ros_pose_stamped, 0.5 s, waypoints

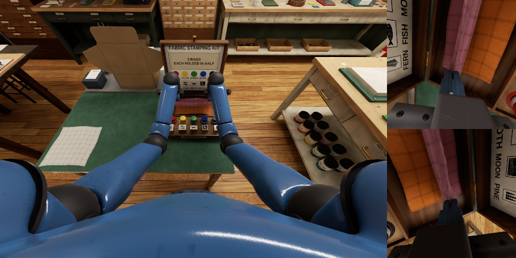R 711 -107 889, 38 0 -93, 93 1 38, 3. L 710 106 890, 37 0 -93, -93 -1 -37, 3. Base. Head 0 58. Camera 99 0 1498, 53 0 -85, 0 -100 0
right_pose: {position: {x: 0.7111, y: -0.1067, z: 0.8888}, orientation: {x: 0.692, y: 0.696, z: 0.135, w: 0.136}}
right_gripper: {position: 0.0025}
left_pose: {position: {x: 0.7101, y: 0.1062, z: 0.8898}, orientation: {x: -0.698, y: 0.690, z: -0.135, w: 0.135}}
left_gripper: {position: 0.0025}
base: {forward: 0.0000, left: 0.0000, turn_left: 0.000}
head: {pan: 0.001, tilt: 1.012}

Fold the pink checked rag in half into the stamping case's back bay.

right_pose: {position: {x: 0.6777, y: -0.1066, z: 0.8597}, orientation: {x: 0.692, y: 0.696, z: 0.134, w: 0.135}}
right_gripper: {position: 0.0013}
left_pose: {position: {x: 0.6766, y: 0.1063, z: 0.8611}, orientation: {x: -0.698, y: 0.690, z: -0.134, w: 0.135}}
left_gripper: {position: 0.0000}
head: {pan: 0.004, tilt: 1.012}
